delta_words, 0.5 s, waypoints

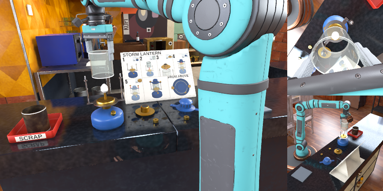R -176 122 756, 1 100 0, -91 0 42, 89. Camera 1224, -1 36 93, 100 3 0

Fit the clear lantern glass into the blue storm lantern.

R down 95 ccw 1 close 6
